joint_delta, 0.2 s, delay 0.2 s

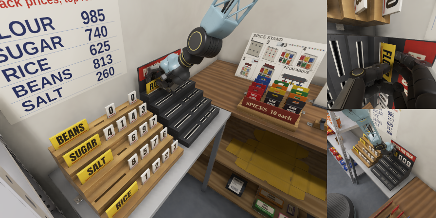R joints 57 50 25 112 -3 -15 -27, 717 -413 991, 63 -18 -76, 72 -22 66, 2, tips 0 10 162, 30 36 179, 0 36 179, -30 -25 119. Torso joints 658. Camera 456 196 1364, 29 -74 -61, -93 -37 1

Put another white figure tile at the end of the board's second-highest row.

R502482503506502511504501t500500501i500500500m500500500r500500500
